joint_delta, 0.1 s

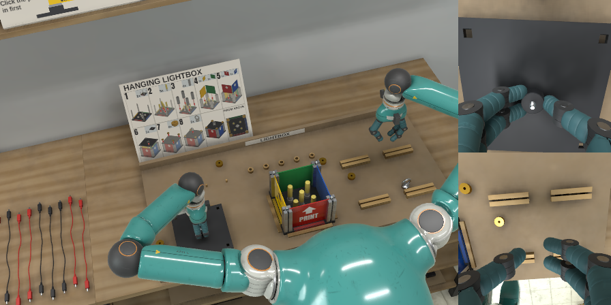R joints 129 88 -74 109 -67 102 -36, 457 -276 208, 0 0 -100, -2 -100 0, 19, tips 0 -19 145, 12 18 146, -12 17 146. L joints 116 107 -90 130 -81 78 47, 387 346 50, 0 0 -100, 100 0 0, 16, tips 0 17 145, 12 -16 146, -12 -16 146. Torso joints 361. Base. Camera -558 350 1549, 63 -8 -77, -22 -97 -8

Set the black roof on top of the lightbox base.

R499500500499500500499499t500500500i500500500m500499500 L526478531507530537537485t500479490i500515494m500515494 B500500500
